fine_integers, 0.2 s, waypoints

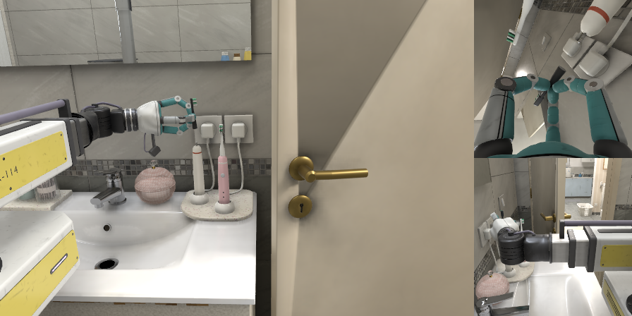R 302 576 258, 94 34 -1, -34 94 -2, 2, tips 0 -14 132, 6 5 132, -4 3 132. Camera 475 -364 432, -6 95 -30, 100 6 -3
30219,57583,25782,-2915,15636,2544,168,0,-1369,13237,622,460,13206,-422,286,13187

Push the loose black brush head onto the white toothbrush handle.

30214,57604,23451,-2915,15640,2541,19,0,-263,12430,-781,-446,11981,974,-519,11965
